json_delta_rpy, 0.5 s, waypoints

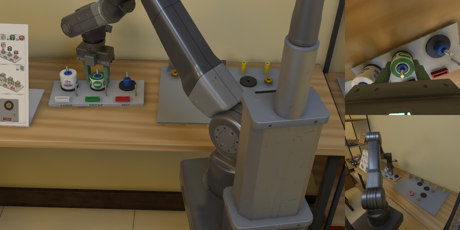R 567 338 42, -1 0 -100, -43 -90 0, 53. Base. Camera -807 298 975, 77 -12 -62, -14 -99 1

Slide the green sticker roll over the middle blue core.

{"arm": {"position": {"x": 0.1, "y": -0.2, "z": -0.7}, "rotation": {"roll": 0.0, "pitch": -0.1, "yaw": 0.3}, "grip": 0.63}, "base": {"forward": -0.1, "left": 0.2, "turn_left": 0.0}}
